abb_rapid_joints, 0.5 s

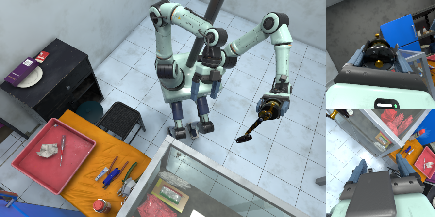R joints 21 -29 53 99 -28 73 19, 250 -122 447, 57 -22 -79, 7 -95 31, 87. L joints 0 -3 -5 120 109 77 5, 367 108 451, 51 -77 39, -57 -64 -51, 76. Torso joints 153. Camera 632 -415 1158, -45 15 -88, 24 97 4
T_ROB_R: MoveAbsJ [21.3,-29.3,53.2,99.2,-27.8,73.0,18.5], vmax, fine, tool0;
T_ROB_R: g_MoveTo 87.0;
T_ROB_L: MoveAbsJ [0.3,-3.4,-5.3,119.7,108.9,77.4,5.4], vmax, fine, tool0;
T_ROB_L: g_MoveTo 76.1;
Set_torso [152.9];

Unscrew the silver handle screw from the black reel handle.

T_ROB_R: MoveAbsJ [22.8,-33.4,34.7,112.4,-27.6,67.2,22.1], vmax, fine, tool0;
T_ROB_L: MoveAbsJ [0.2,-3.4,-5.3,119.8,109.2,77.5,5.3], vmax, fine, tool0;
T_ROB_L: g_MoveTo 37.0;
